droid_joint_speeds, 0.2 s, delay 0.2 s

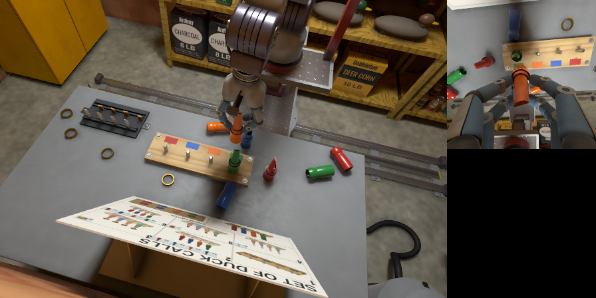R joints 8 15 110 1 55 84, 761 -64 1042, 0 1 -100, -5 -100 -1, 25, tips 18 -21 146, 18 20 147, -18 14 144, -18 -12 144. Torso joints 399. Camera 1188 -26 1583, -52 -8 -85, -26 96 6

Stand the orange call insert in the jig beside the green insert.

[0.10, 0.26, 0.03, 0.02, -0.30, 0.14, 0.92, 0.000, 0.000, 0.000, 0.000, 0.000, 0.000, 0.000, 0.000, 0.000, 0.000, 0.000, 0.000, 0.000]
